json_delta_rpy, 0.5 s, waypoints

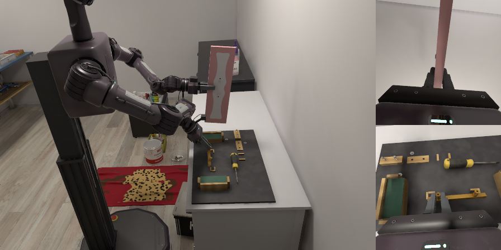R 517 26 64, 58 -12 -81, -17 -99 3, 11. L 575 161 321, 98 -17 -12, 17 99 0, 17. Base. Camera 320 -1122 863, 8 86 -50, 99 -13 -7

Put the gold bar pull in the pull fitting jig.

{"right": {"position": {"x": 14.8, "y": -0.4, "z": -18.1}, "rotation": {"roll": -0.9, "pitch": 0.1, "yaw": -0.1}, "grip": 0.00}, "left": {"position": {"x": 0.0, "y": 0.1, "z": 1.1}, "rotation": {"roll": -0.1, "pitch": -0.4, "yaw": 0.0}, "grip": 0.00}, "base": {"forward": 0.0, "left": 0.2, "turn_left": 0.0}}
